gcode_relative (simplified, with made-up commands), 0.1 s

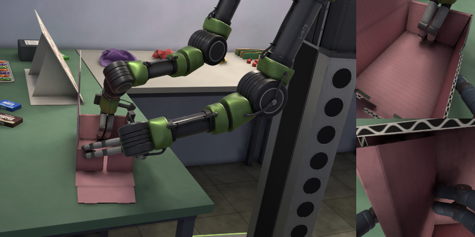R 548 -91 12, 16 -1 -99, 5 100 0, 40, tips 0 -28 129, 12 31 130, -12 28 130. L 520 81 55, 34 -77 -54, -92 -38 -4, 126, tips 0 59 146, 12 -106 125, -12 -103 128. Base. Camera 704 1233 650, -27 -88 -38, -96 24 13

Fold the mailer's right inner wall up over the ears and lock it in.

T1 G91 G1 X0.1 Y-1.8 Z-0.1 A0.0 B0.0 C0.0 S36.9
T1 M100 (thumb) 0.0 1.9 0.0
T1 M100 (middle) 0.0 1.7 0.0
